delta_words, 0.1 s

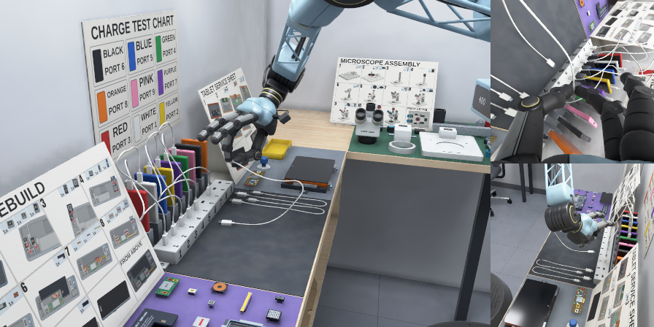R -25 419 1132, -50 68 -54, -61 -72 -34, 0, tips 0 -10 173, 30 94 176, 0 13 176, -30 95 176. Base. Camera 574, 0 36 93, 100 -1 0

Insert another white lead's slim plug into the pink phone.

R left 6 up 15 away 3 tipnear 8 cw 7 tipright 5t500518492i500500500m500466480r500501500 B500500500
